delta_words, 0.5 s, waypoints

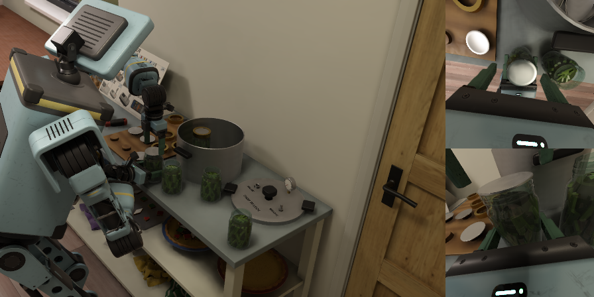R -187 1039 1642, 67 21 72, 73 2 -69, 75. L -191 944 1645, 1 100 0, 62 -1 -79, 92. Base. Camera 1082, 4 49 87, 100 -7 0

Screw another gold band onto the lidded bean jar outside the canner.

R right 0 close 5 L right 1 up 21 away 88 cw 18 B500500500
